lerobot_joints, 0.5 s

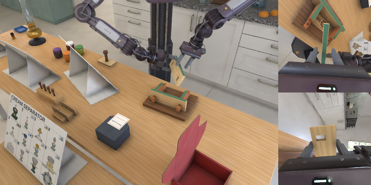R joints 17 49 -79 103 -17 12 106, 247 26 951, 0 90 -43, 0 43 90, 69. L joints 79 45 -121 119 -34 -14 -29, 321 53 996, 0 -43 -90, -1 -90 43, 44. Torso joints 945. Base. Camera 1306 -225 1666, -76 3 -65, 7 100 -4
{"right_j1.pos": 17.1, "right_j2.pos": 48.7, "right_j3.pos": -79.3, "right_j4.pos": 102.7, "right_j5.pos": -17.2, "right_j6.pos": 12.1, "right_j7.pos": 106.2, "right_grip.pos": 63, "left_j1.pos": 78.7, "left_j2.pos": 44.7, "left_j3.pos": -120.6, "left_j4.pos": 118.9, "left_j5.pos": -34.3, "left_j6.pos": -14.1, "left_j7.pos": -29.4, "left_grip.pos": 40, "t1.pos": 944.8, "forward.pos": 0.0, "left.pos": 0.0, "turn_left.pos": 0.0}

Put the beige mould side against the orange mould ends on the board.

{"right_j1.pos": 17.1, "right_j2.pos": 48.8, "right_j3.pos": -79.3, "right_j4.pos": 102.8, "right_j5.pos": -17.1, "right_j6.pos": 12.2, "right_j7.pos": 106.1, "right_grip.pos": 54, "left_j1.pos": 74.0, "left_j2.pos": 40.1, "left_j3.pos": -120.8, "left_j4.pos": 113.3, "left_j5.pos": -30.9, "left_j6.pos": -15.4, "left_j7.pos": -31.2, "left_grip.pos": 40, "t1.pos": 944.9, "forward.pos": 0.0, "left.pos": 0.0, "turn_left.pos": 0.0}
